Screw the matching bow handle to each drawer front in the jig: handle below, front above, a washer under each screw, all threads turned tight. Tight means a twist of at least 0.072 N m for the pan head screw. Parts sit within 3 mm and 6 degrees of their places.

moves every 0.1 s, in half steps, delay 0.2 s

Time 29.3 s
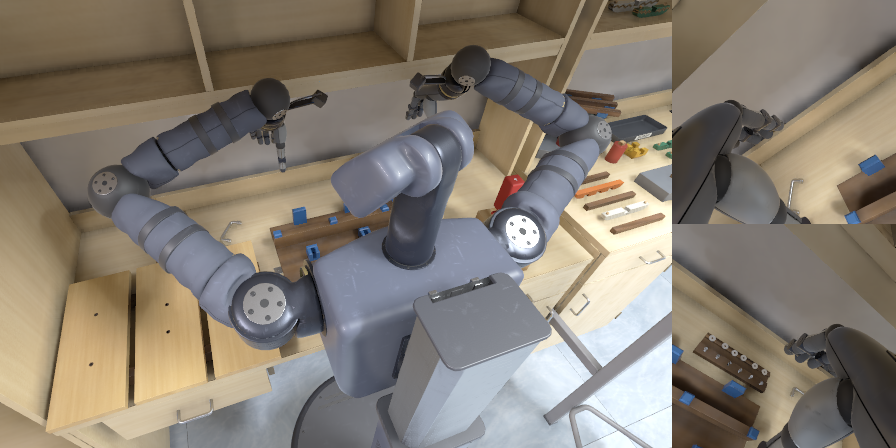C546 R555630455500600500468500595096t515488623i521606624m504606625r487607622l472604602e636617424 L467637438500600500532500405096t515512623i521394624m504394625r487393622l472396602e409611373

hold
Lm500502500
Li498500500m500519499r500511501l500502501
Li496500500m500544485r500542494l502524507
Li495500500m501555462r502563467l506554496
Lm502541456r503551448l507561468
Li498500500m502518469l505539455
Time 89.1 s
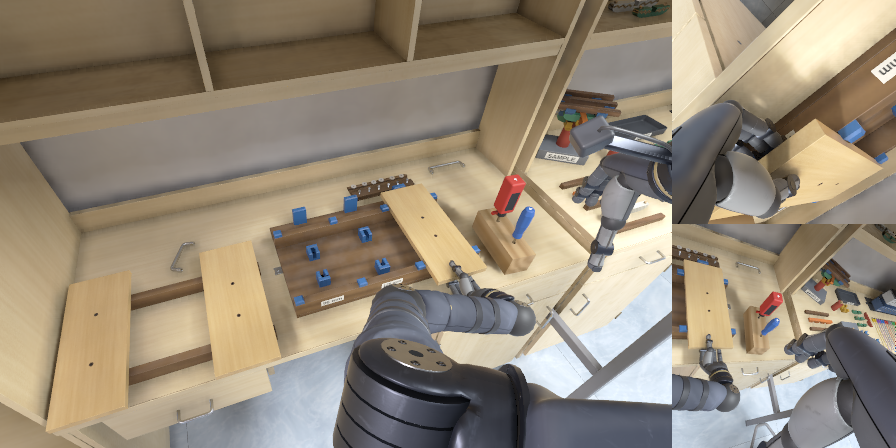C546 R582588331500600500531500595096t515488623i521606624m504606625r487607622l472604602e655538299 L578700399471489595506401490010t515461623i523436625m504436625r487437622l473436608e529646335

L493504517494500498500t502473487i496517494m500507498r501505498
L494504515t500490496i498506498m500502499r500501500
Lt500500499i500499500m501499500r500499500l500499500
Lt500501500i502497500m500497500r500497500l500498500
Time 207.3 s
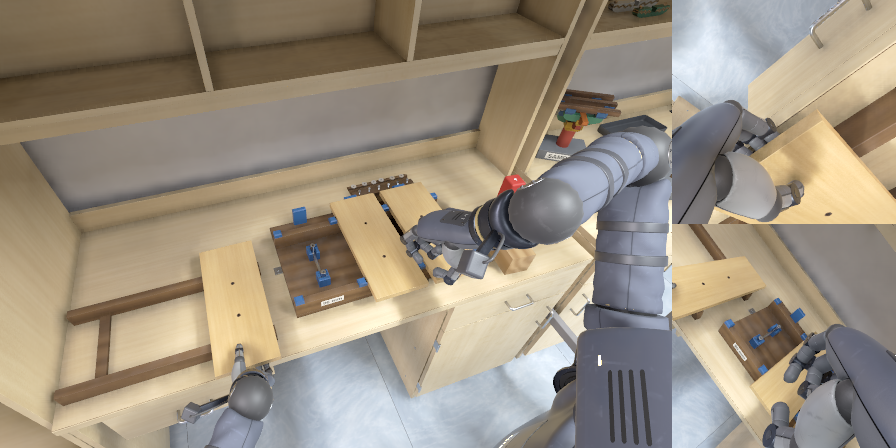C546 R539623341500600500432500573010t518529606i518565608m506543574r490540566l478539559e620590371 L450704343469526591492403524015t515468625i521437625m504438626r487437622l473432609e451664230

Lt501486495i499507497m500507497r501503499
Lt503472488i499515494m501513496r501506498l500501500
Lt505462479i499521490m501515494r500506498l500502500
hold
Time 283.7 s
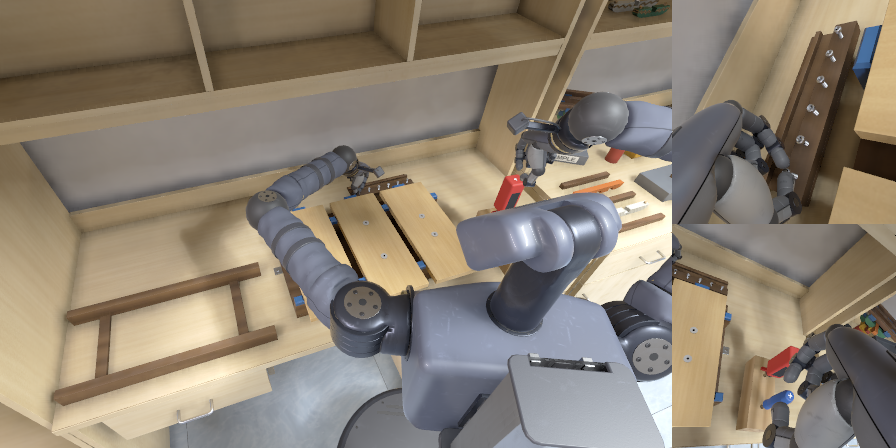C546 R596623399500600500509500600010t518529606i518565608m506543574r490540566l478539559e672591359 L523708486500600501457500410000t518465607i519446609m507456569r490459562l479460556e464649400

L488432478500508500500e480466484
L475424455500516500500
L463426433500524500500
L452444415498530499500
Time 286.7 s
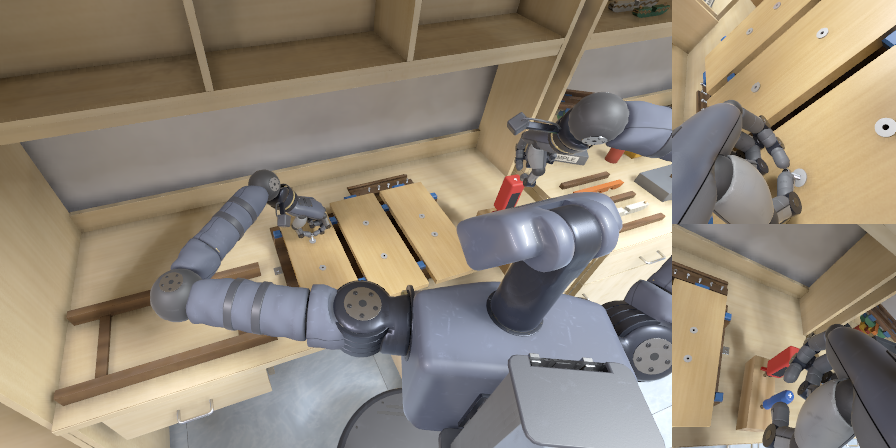C546 R596623399500600500509500600010t518529606i518565608m506543574r490540566l478539559e672591359 L487693422500600500405500468000t518465607i519446609m507456568r490459561l479460555e431648345

L499518498i500502499
L499512498t500499500i500501500
Lt500501500i500499500
Lt500503500i500498500
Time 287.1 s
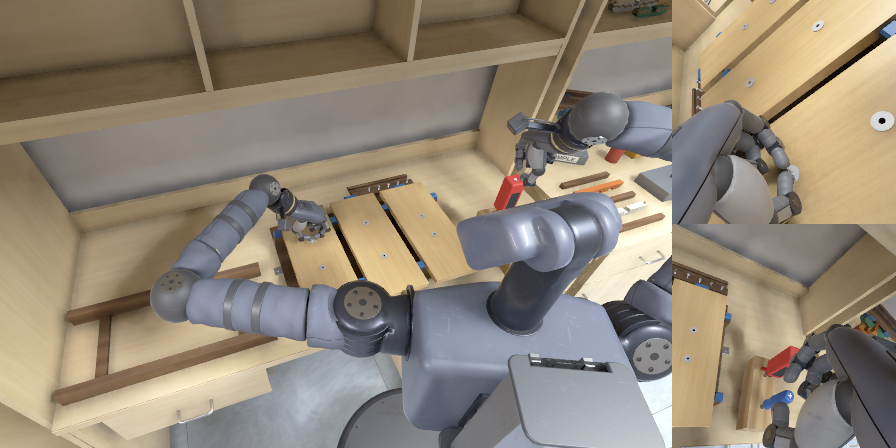C546 R596623399500600500509500600010t518529606i518565608m506543574r490540566l478539559e672591359 L487697422500600500405500468000t518465607i519446609m507456568r490459561l479460555e431649345

Lt500504500i500496500
Lt500506500i499491500m500500503r500500502l500500502
Lt500503500i499492499m500500504
Lt500501500i499495499m500500505l500500503
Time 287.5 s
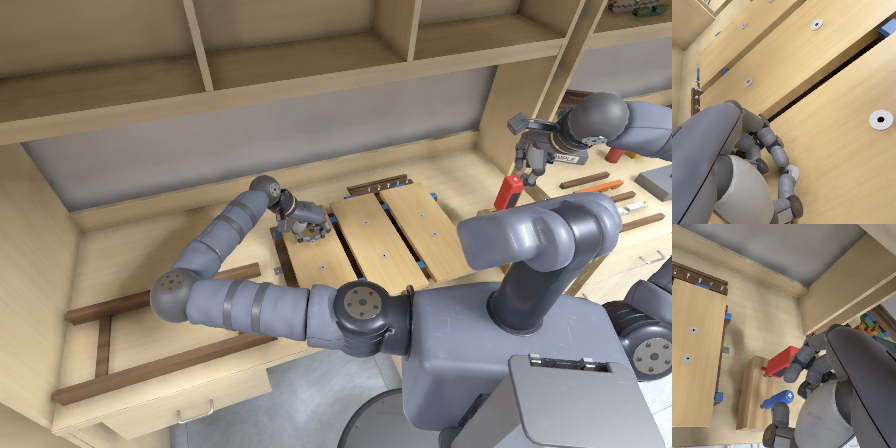C546 R596623399500600500509500600010t518529606i518565608m506543574r490540566l478539559e672591359 L487697422500600500405500468005t518469607i519441609m507456569r490459561l479460555e431649345

Lr500500502
Ll500500502
Lr500500502
Lr499500502l500501501
hold
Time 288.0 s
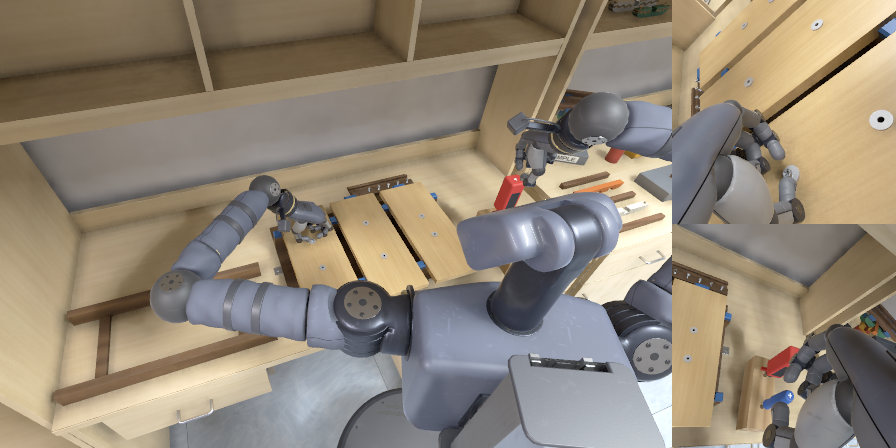C546 R596623399500600500509500600010t518529606i518565608m506543574r490540566l478539559e672591359 L487697422500600500405500468009t518470607i518436608m507456574r491459564l478460558e431649345

L500498500
L502484501
L503468503t500501500i500499500
L513460518500494500500
L526460539500486500500
L541474566499478502500
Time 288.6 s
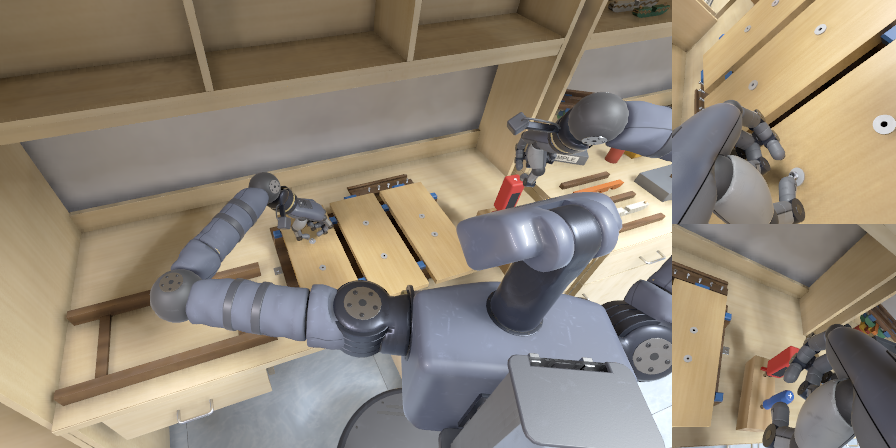C546 R596623399500600500509500600010t518529606i518565608m506543574r490540566l478539559e672591359 L487694422500600500405500467009t518470607i518436608m507456574r490459566l478461559e431648345

L554490587500472500500
L562500595500468500500e529488586
L562502595502468501500e534482585
L562498595502468501500
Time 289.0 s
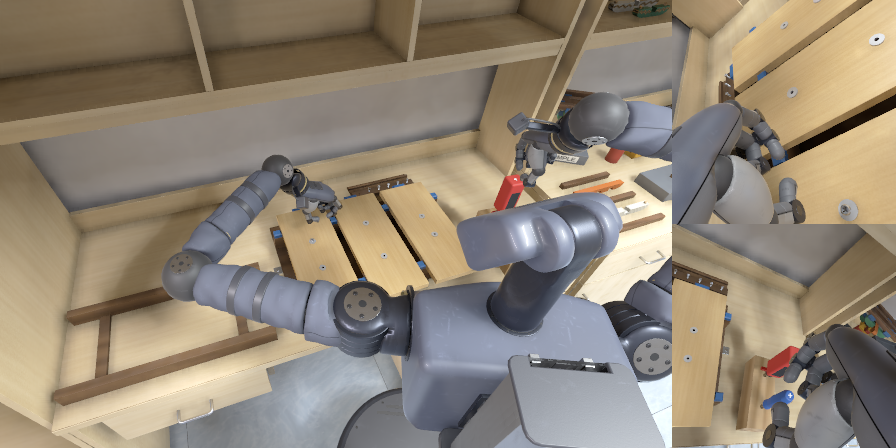C546 R596623399500600500509500600010t518529606i518565608m506543574r490540566l478539559e672591359 L495688435500600500411500454010t518471607i518436608m507456574r490459566l478461559e434647358

L562500593502468501500
L562506595502466501500
L560512595502466501500
L559522592502468501500
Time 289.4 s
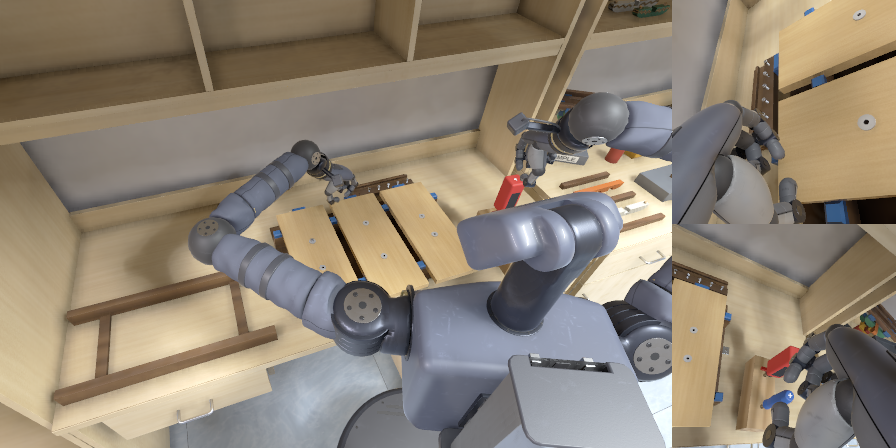C546 R596623399500600500509500600010t518529606i518565608m506543574r490540566l478539559e672590359 L508688455500600499424499435010t518471607i518436608m507456574r490459566l478461559e443644377

L559532590502470501500e569498572
L556544587502470501500e572502567
L550550579502472501500e574506561
L538550563502478501500
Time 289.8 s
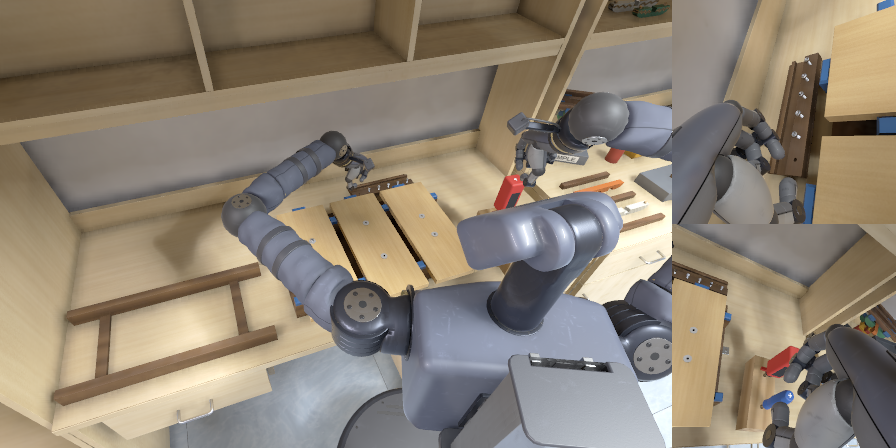C546 R596623399500600500509500600010t518529606i518565608m506543574r490540566l478539559e672590359 L523693477500600499444499417010t518471607i518436608m507456574r490459566l478461559e460644397

L526542545502484501500
L514526523
hold
hold
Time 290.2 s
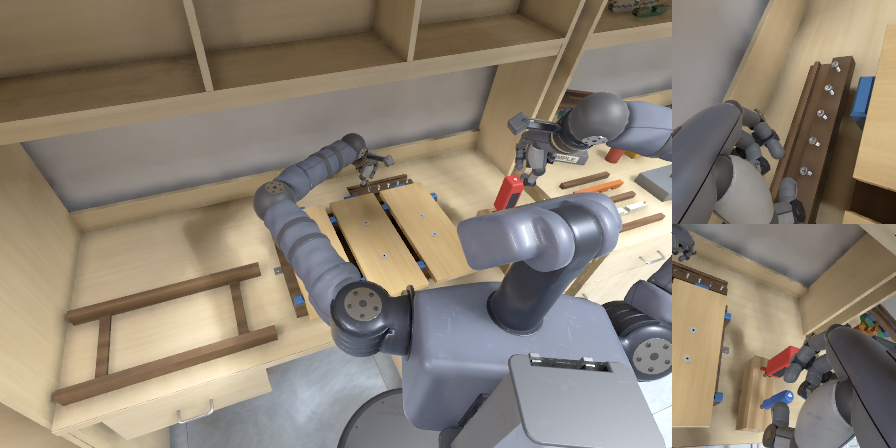C546 R596623399500600500509500600010t518529606i518565608m506543574r490540566l478539559e672591359 L530702488500600500455499410010t518471607i518435608m507456574r490459566l478461559e469646404

L498500499
L500502500
L502514501500498500500
L502526499501498498500
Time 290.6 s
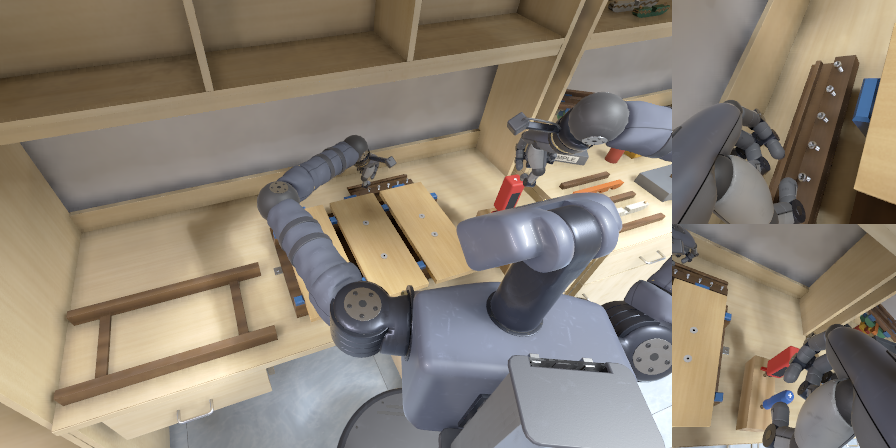C546 R596623399500600500509500600010t518529606i518565608m506543574r490540566l478539559e672591359 L530703489500600500456500410010t518471607i518436608m507456574r490459566l478461559e470646404

L502528499501498498500
L501522498
L500518500
L500516500
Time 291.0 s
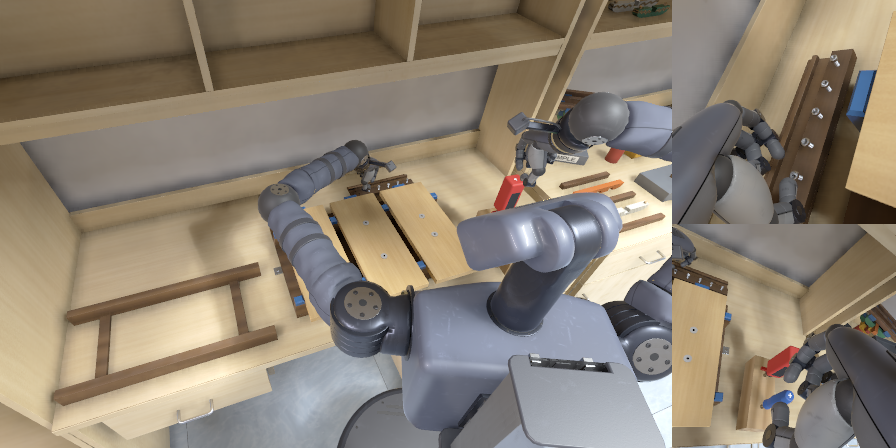C546 R596623399500600500509500600010t518529606i518565608m506543574r490540566l478539559e672591359 L531707489500600500457500409010t518471607i518435608m507456574r490459566l478461559e471648405

L500510500
hold
hold
Lt500495500i500504500
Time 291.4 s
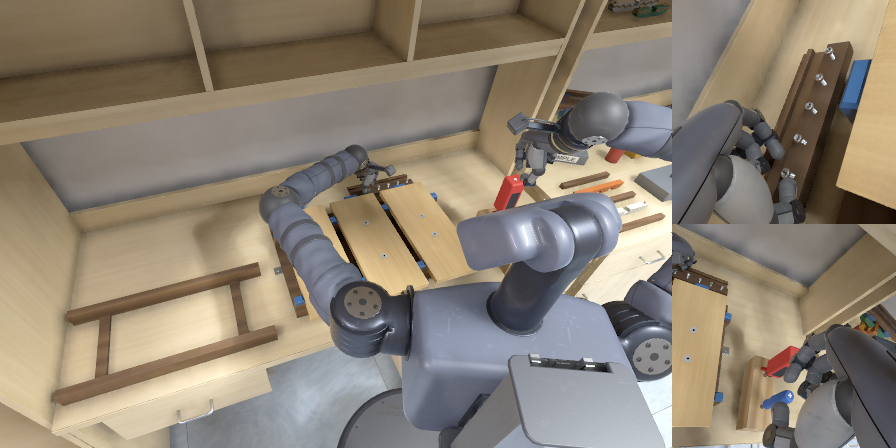C546 R596623399500600500509500600010t518529606i518565608m506543574r490540566l478539559e672591359 L531711489500600500458500409010t518471607i518436608m507456574r490459566l478461559e471650405

Li500505500
Li500505500
Lt500498500i501505500
Li501505500
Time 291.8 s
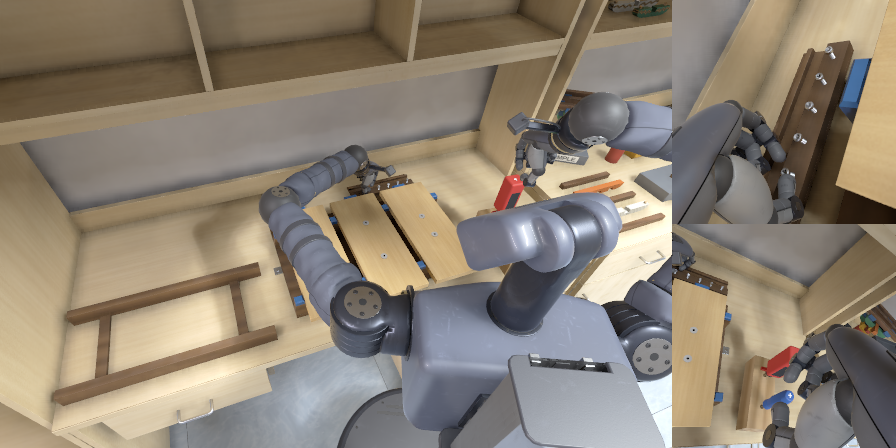C546 R596623399500600500509500600010t518529606i518565608m506543574r490540566l478539559e672591359 L531711489500600500458501409004t518467607i518439608m507456574r490459566l478461559e471650405

Lt500498500i501505500
Lt500498500i500505500
Lt500497500i500505500
Lt500500499i500501499
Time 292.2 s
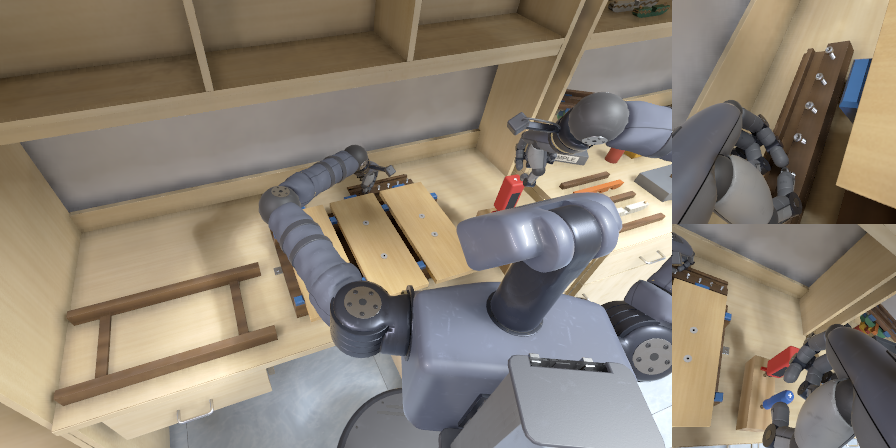C546 R596623399500600500509500600010t518529606i518565608m506543574r490540566l478539559e672591359 L531710489500600500458501409000t518465607i519445608m507456574r490459566l478461559e471650405

Lt500499498i500502498m500500498r500500498l501500498
Lm500500497r500500497
Lt500496498i500504498m500500497l501500497
Lm500500497r500500497l500499498
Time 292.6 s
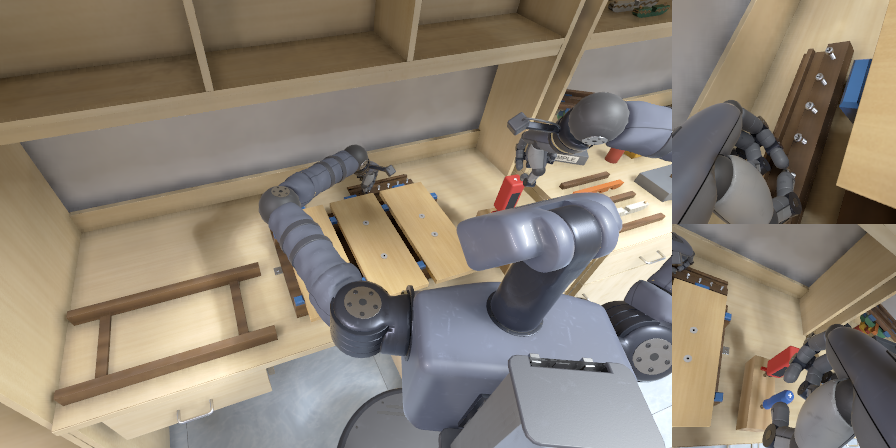C546 R596623399500600500509500600010t518529606i518565608m506543574r490540566l478539559e672591359 L531710489500600500458501409000t517465607i519446608m507456573r490459565l479461558e471650405

Li501503499r500499498l500499498
Lm500500498r500499498
L500498500
L500490500
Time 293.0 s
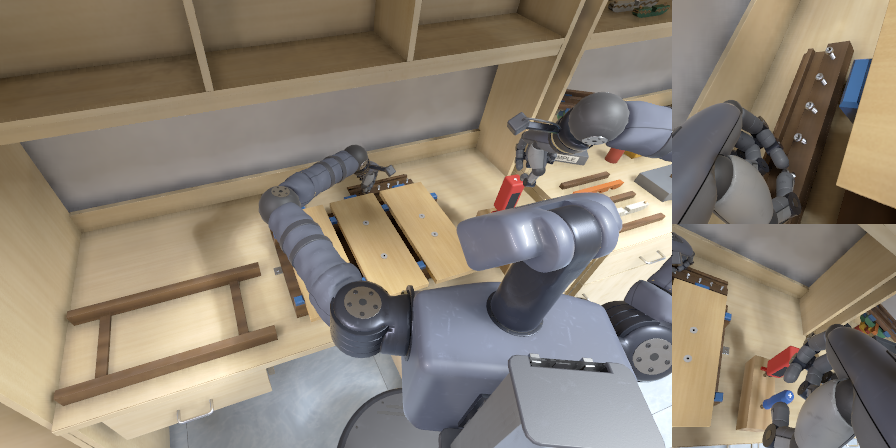C546 R596623399500600500509500600010t518529606i518565608m506543574r490540566l478539559e672591359 L531710489500600500458501409000t517465606i519446608m507456569r490459562l478460555e471650405

L500478500
L500468500
L501462498
L497448489500502500500
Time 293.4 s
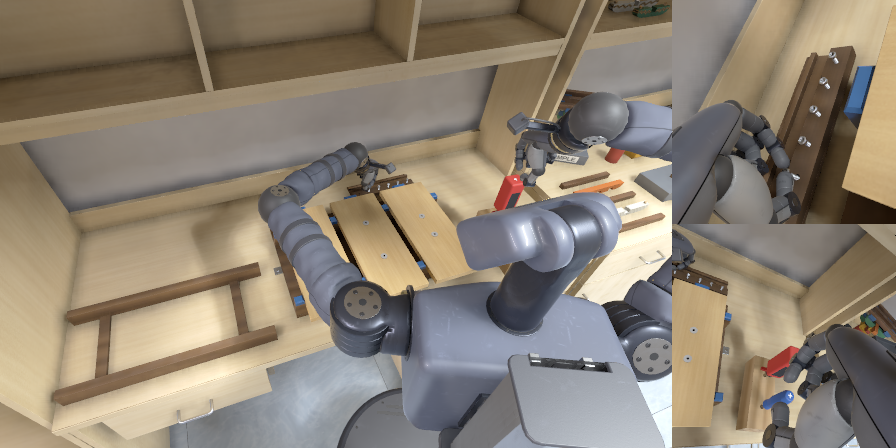C546 R596623399500600500509500600010t518529606i518565608m506543574r490540566l478539559e672591359 L531707489500600500458501409000t517465606i519446609m507456568r490459561l478460555e471649405

L491434474500506500500e474468482
L480430448500512500500e455464468
L469434427500518500500
L462448410498524501500
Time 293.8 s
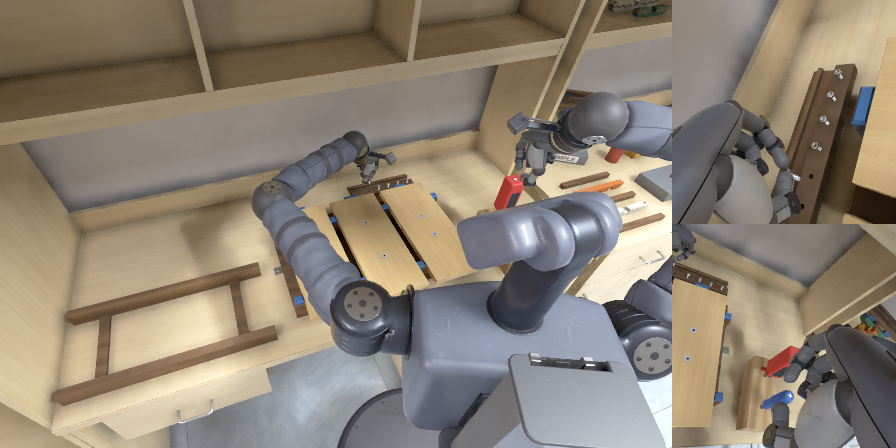C546 R596623399500600500509500600010t518529606i518565608m506543574r490540566l478539559e672590359 L530696485500600501455501411000t517465606i519446609m507456568r490459561l478460555e468645403

L460460401498526499500t501497499i500504498
L459474397498528499500
L458482394498528499500e437502423
L457490392498528501500e441506418
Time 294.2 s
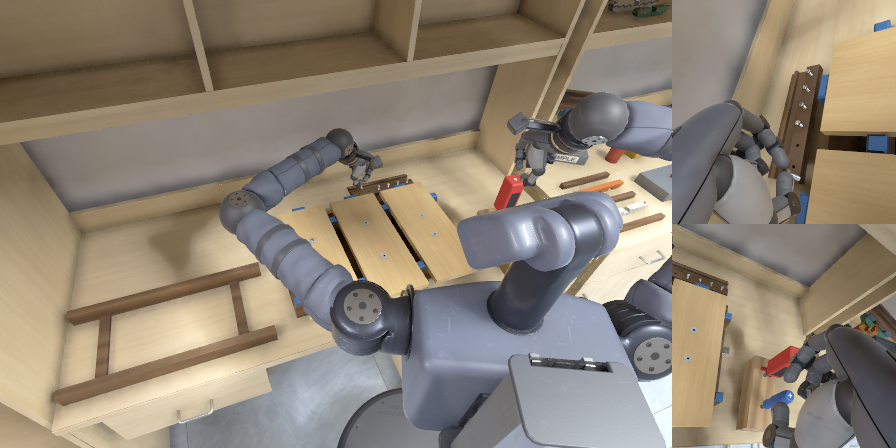C546 R596623399500600500509500600010t518529606i518565608m506543574r490540566l478539559e672590359 L522686466500600501441501420000t517465607i519446609m507456568r490459561l478460555e454641391

L457496392498528501500e444512413
L457500392498528499500e451516411
L456500393498528499500e456516406
L457502392498528499500
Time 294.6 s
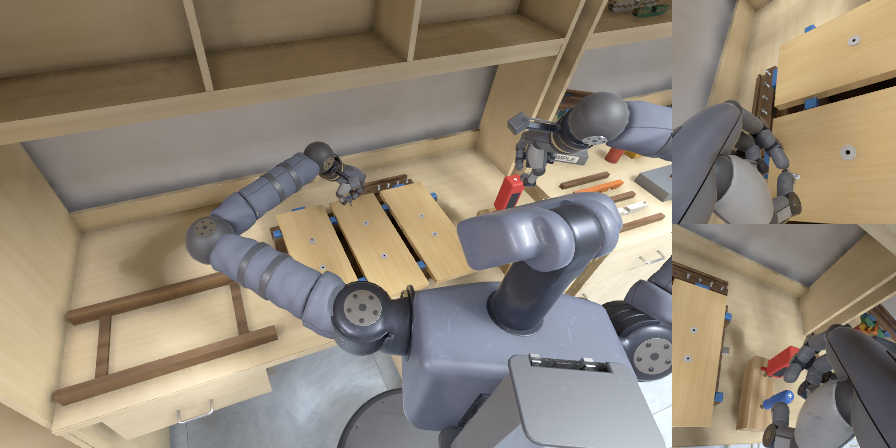C546 R596623399500600500509500600010t518529606i518565608m506543574r490540566l478539559e672591359 L513683443500600501426500433000t518465607i519446608m507456568r490459561l478460555e441643373

L458502392498530499500
L457500392498530499500
L456500393498528501500
L460502401498526501500
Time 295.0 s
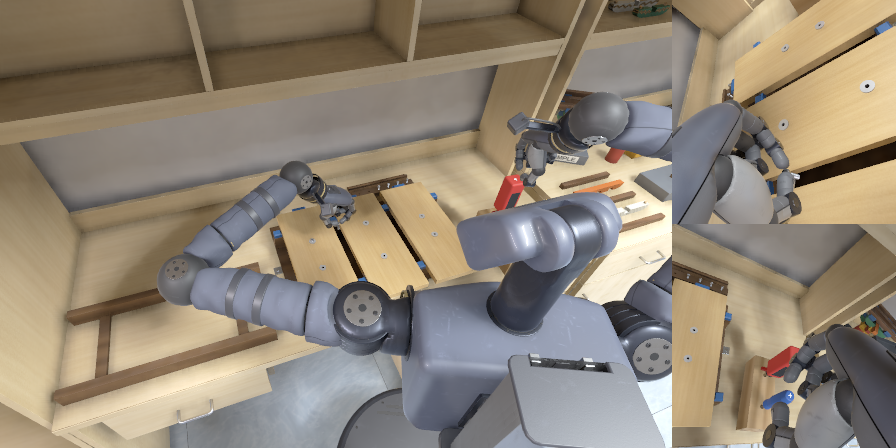C546 R596623399500600500509500600010t518529606i518565608m506543574r490540566l478539559e672591359 L504684421500600501413501450000t518465607i519446608m507456568r490459561l478460555e433646353

L465508413498524499500
L477524441498516499500
L488540471
L496540491498502501500
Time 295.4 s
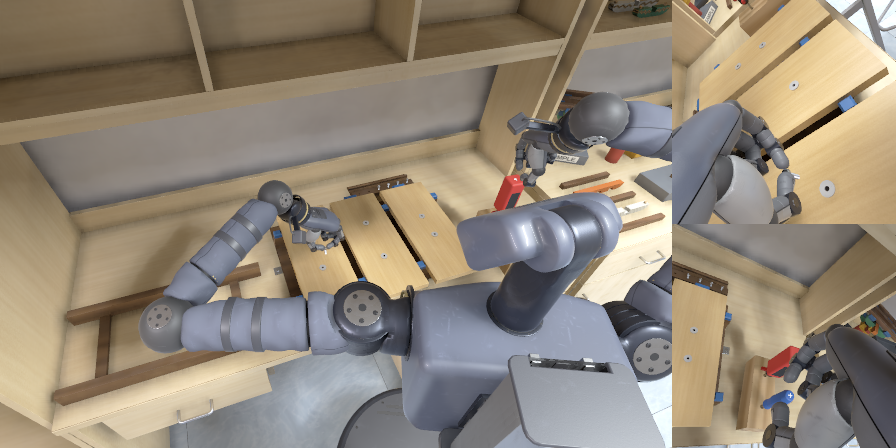C546 R596623399500600500509500600010t518529606i518565608m506543574r490540566l478539559e672591359 L496686400500600501406500467000t518465607i519446608m507456568r490459561l478460555e430651329

L498530499
L500516500
hold
hold
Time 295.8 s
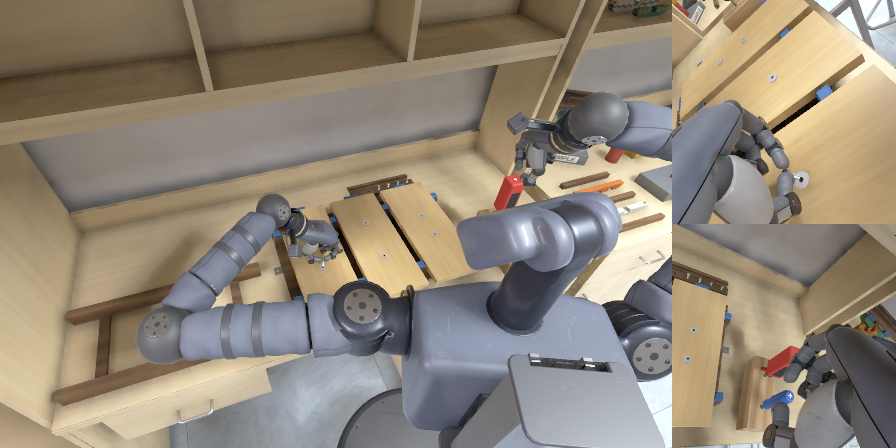C546 R596623399500600500509500600010t518529606i518565608m506543574r490540566l478539559e672591359 L495692399500600500405500468000t518465607i519446608m507456568r490459561l478460555e431650327

L500500500
hold
L498502501
L498504501501500498500
L498506501
L500506500
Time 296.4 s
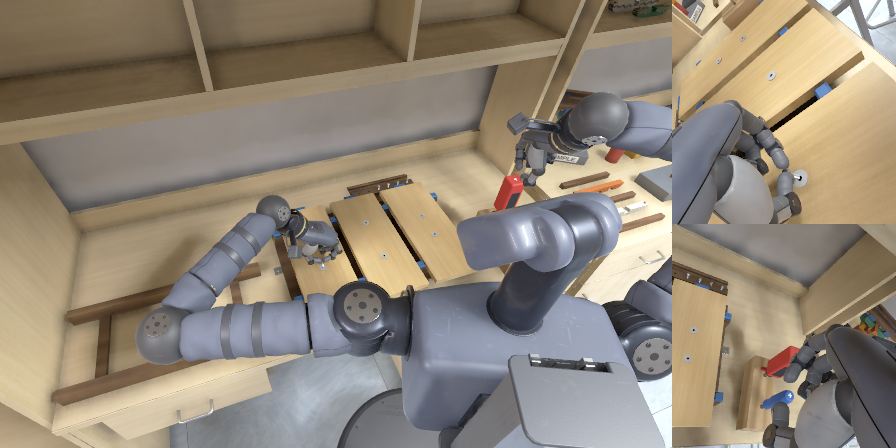C546 R596623399500600500509500600010t518529606i518565608m506543574r490540566l478539559e672591359 L495693399500600500405500468000t518465607i519446608m507456568r490459561l478460555e431650327

hold
hold
hold
L500506500
L500514500
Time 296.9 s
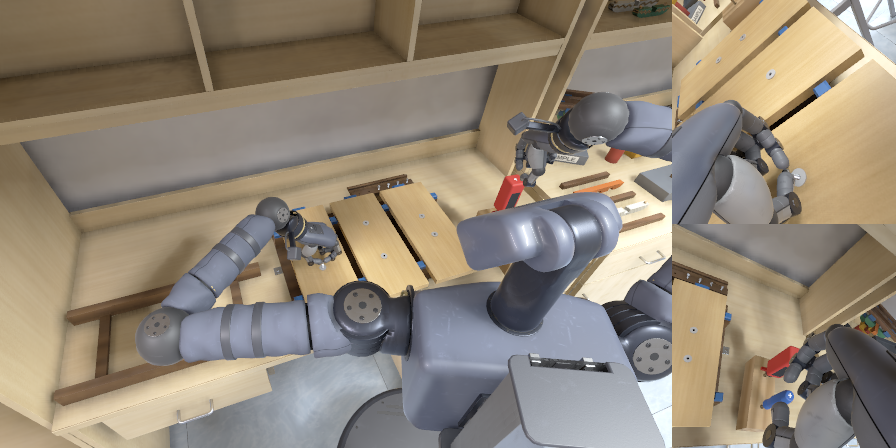C546 R596623399500600500509500600010t518529606i518565608m506543574r490540566l478539559e672591359 L495693399500600500405500468000t518465607i519446608m507456568r490459561l478460555e431650327

L500518500e502504501
L500518500t500498499e501508498
L500512500t500499500i500501500
Lt500501500i500499500
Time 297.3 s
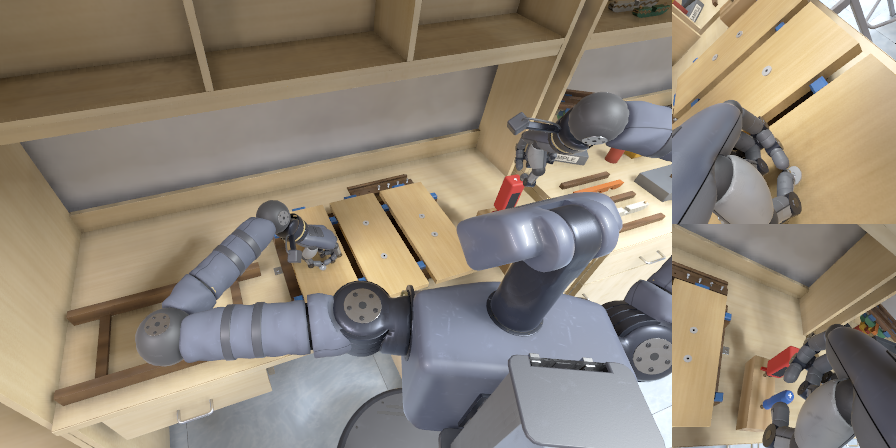C546 R596623399500600500509500600010t518529606i518565608m506543574r490540566l478539559e672591359 L495696399500600500405500468000t518465607i519446608m507456568r490459561l478460555e431651326

Lt500502500i500497500
Lt500504500i499496500
Lt500506500i499491500m500500502r500500502l500500502
Lt500503500
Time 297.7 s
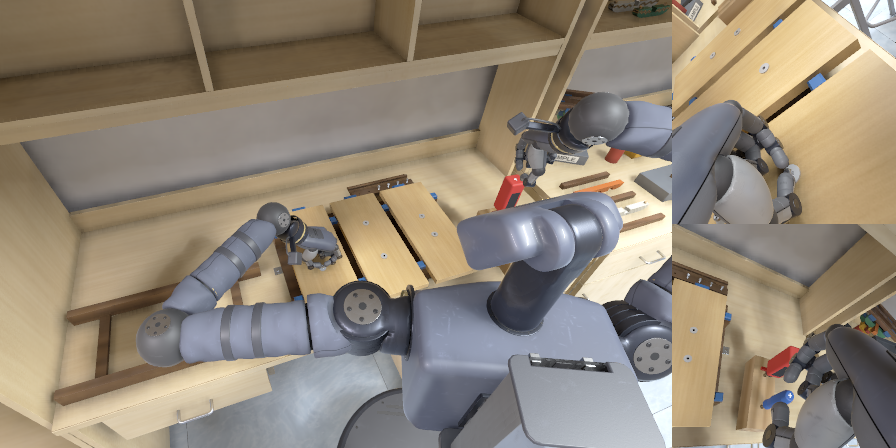C546 R596623399500600500509500600010t518529606i518565608m506543574r490540566l478539559e672590359 L495697399500600500405500468002t517467607i519444608m507456568r490459561l478460555e431651326

Lm499499503r500500502
Li500498499m499500504r500500502l500500502
Lr500500502
Lm500500502r500500502
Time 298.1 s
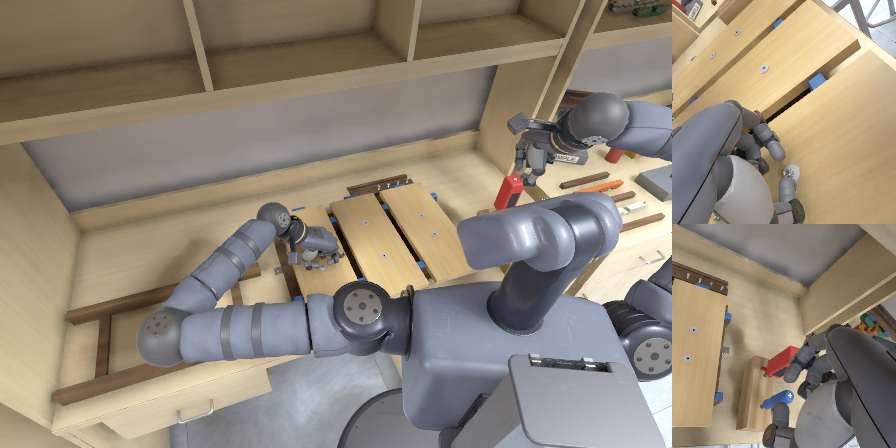C546 R596623399500600500509500600010t518529606i518565608m506543574r490540566l478539559e672590359 L495697399500600500405500468009t517470607i518437608m506456571r490459563l478460557e431651326

Lm500500501
Lr500501501l501501501
L502496501r500501501
L502484501
L501468502i500499500
L510452517500496500500
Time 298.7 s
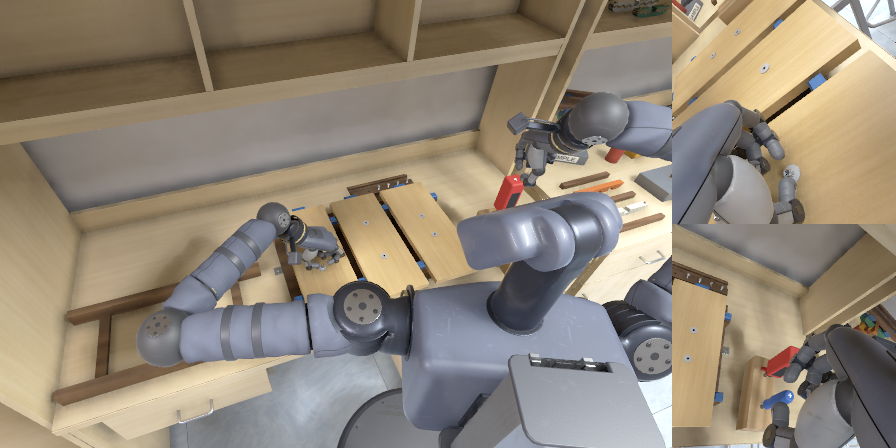C546 R596623399500600500509500600010t518529606i518565608m506543574r490540566l478539559e672590359 L495697399500600500405500468009t517470607i518436608m506456574r490460566l479461559e431651327

L518444539500490500500
L532450568500484500500
L543462589500478500500
L550476600500476500500
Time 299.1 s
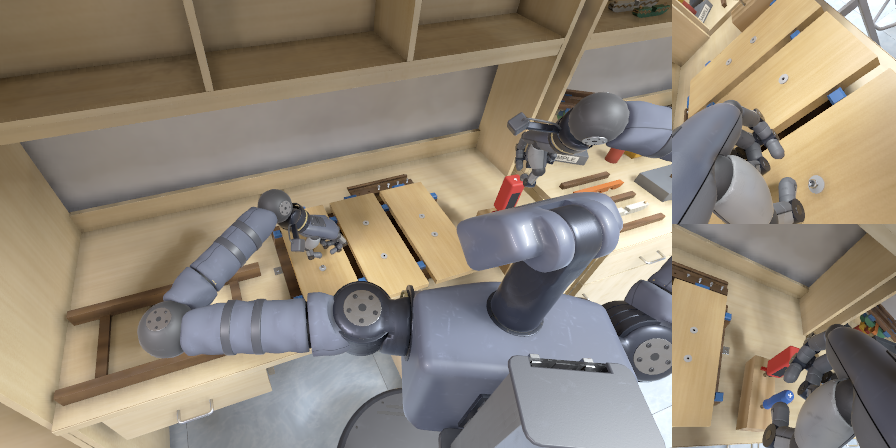C546 R596623399500600500509500600010t518529606i518565608m506543574r490540566l478539559e672590359 L497688403500600500407500464009t517470607i518435608m506456574r490460566l479461559e430650332

L550484602500474500500
L549490604502474501500
L549494604502474501500e537476600
L551498604502472501500
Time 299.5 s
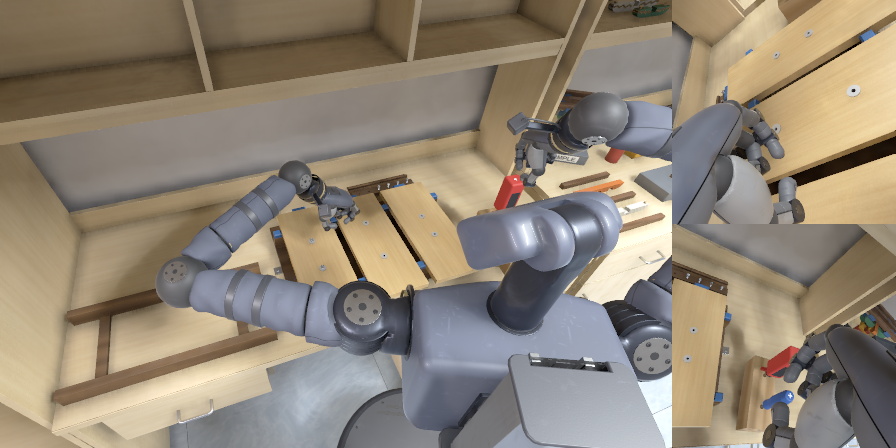C546 R596623399500600500509500600010t518529606i518565608m506543574r490540566l478539559e672590359 L506682423500600500414500449009t517470607i518435608m506456574r490460566l479461559e433646354

L548498606502472501500
L549506604502474501500
L549512604502474501500
L547522603502474501500e564488579
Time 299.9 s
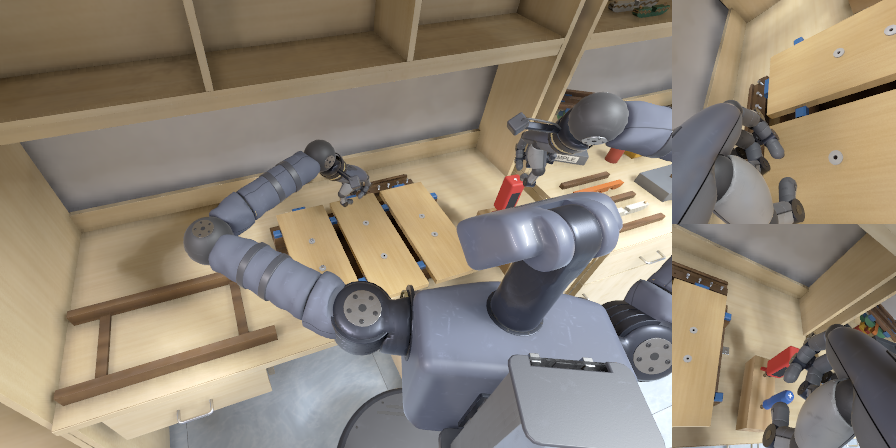C546 R596623399500600500509500600010t518529606i518565608m506543574r490540566l478539559e672590359 L517681445500600499425500433009t517470607i518435608m506456574r490460566l479461559e442642375

L546530601502474501500
L544540598502474501500
L544550594502476501500
L539562588502478501500
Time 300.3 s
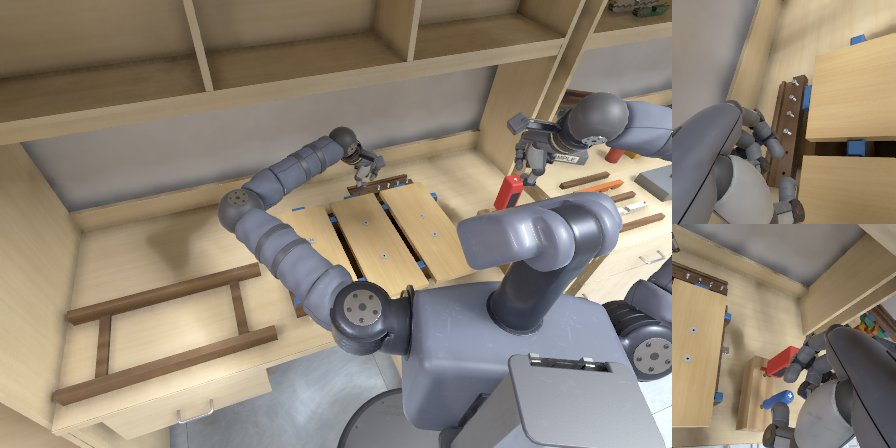C546 R596623399500600500509500600010t518529606i518565608m506543574r490540566l478539559e672590359 L529685469500600500441500419009t517470607i518435608m506456574r490460566l479461559e459640396

L535568579502480501500e573522550
L528562562502484501500
L518548545502488501500
L506530523
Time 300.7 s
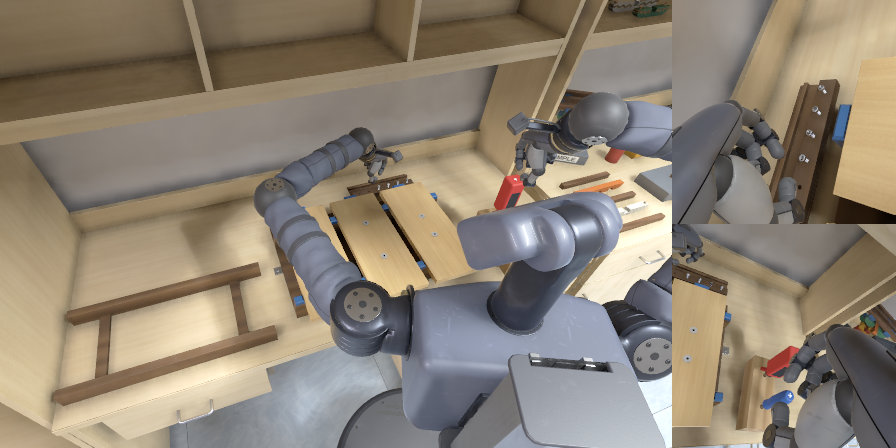C546 R596623399500600500509500600010t518529606i518565608m506543574r490540566l478539559e672590359 L536696485500600499453499412009t517470607i518435608m506456574r490460566l479461559e471644405

L500512508
hold
hold
hold
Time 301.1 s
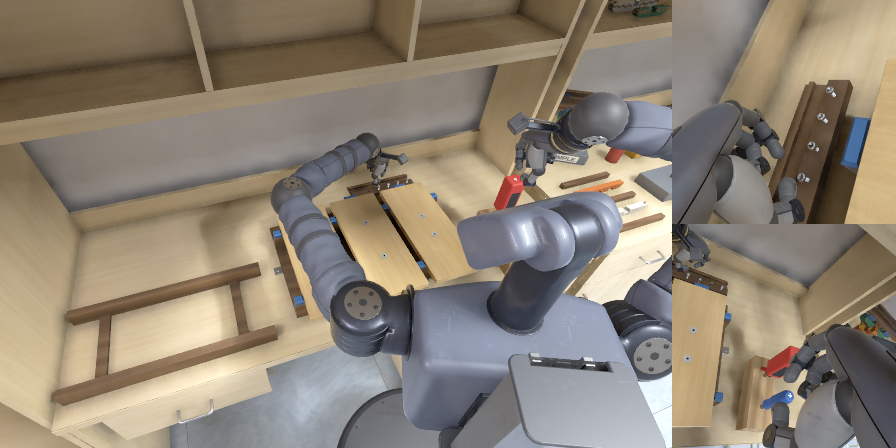C546 R596623399500600500509500600010t518529606i518565608m506543574r490540566l478539559e672590359 L539703492500600500457500410009t517470607i518435608m506456574r490460566l479461559e477647408

hold
hold
L498498499
hold
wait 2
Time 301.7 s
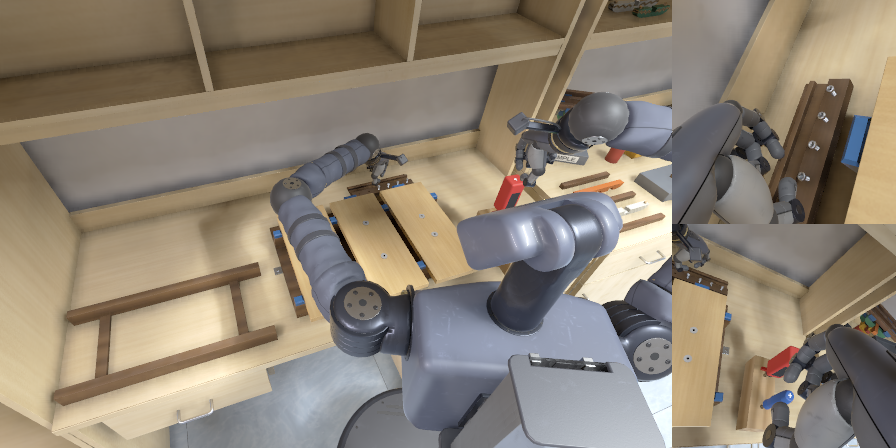C546 R596623399500600500509500600010t518529606i518565608m506543574r490540566l478539559e672590359 L539703492500600500457500410009t517470607i518435608m506456574r490460566l479461559e477647408

L502514501500498500500
L504528501
L504530501
L501522502
L500518500
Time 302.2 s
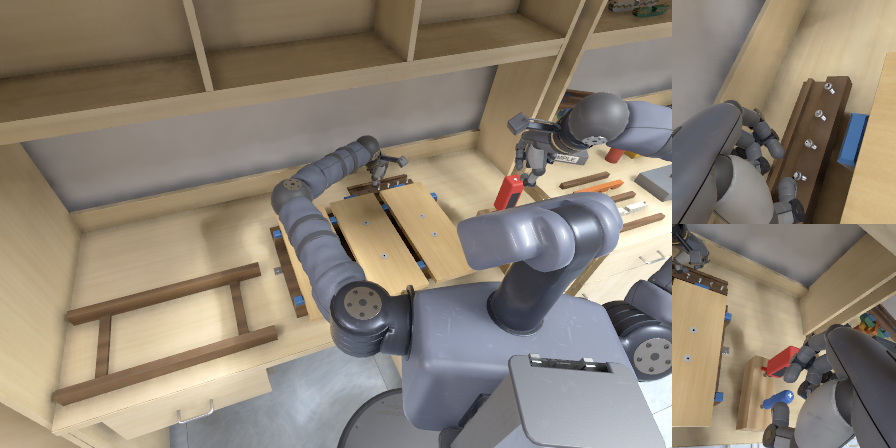C546 R596623399500600500509500600010t518529606i518565608m506543574r490540566l478539559e672590359 L539707492500600500458500409009t517470607i518435608m506456574r490460566l479461559e478649408

L500516500
L500510500
hold
hold
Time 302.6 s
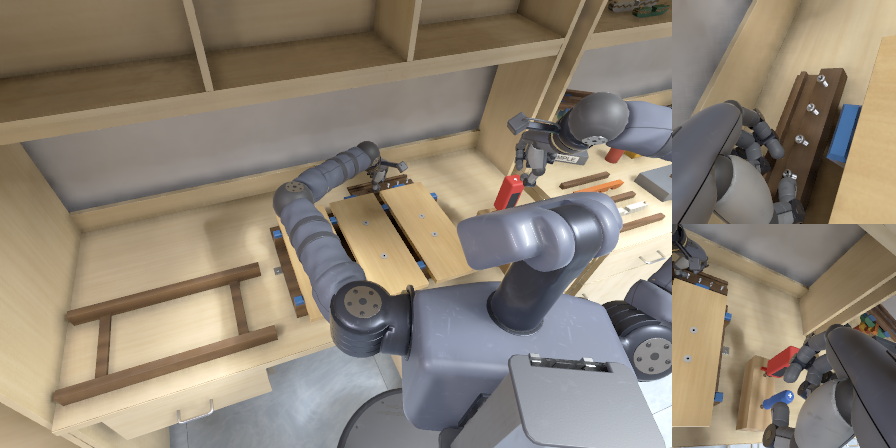C546 R596623399500600500509500600010t518529606i518565608m506543574r490540566l478539559e672590359 L539710492500600500458500409009t517470607i518435608m506456574r490460566l479461559e478650409

Lt500496499i500504500
Lt500495499i500505500
Li500505500
Lt500498500i500505500
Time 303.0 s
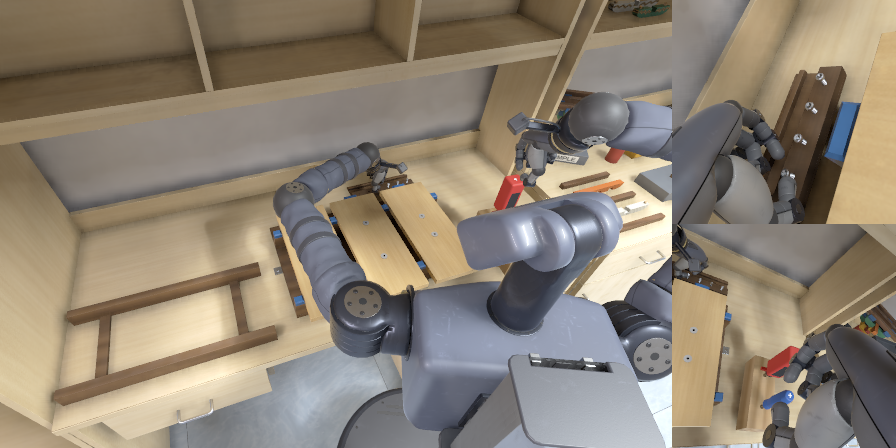C546 R596623399500600500509500600010t518529606i518565608m506543574r490540566l478539559e672590359 L539711492500600500458500409005t517467606i518438608m506456574r490460566l479461559e478650409

Li501505500
Lt500499500i501505500
Lt500498500i501505500
Lt500497500i500505500
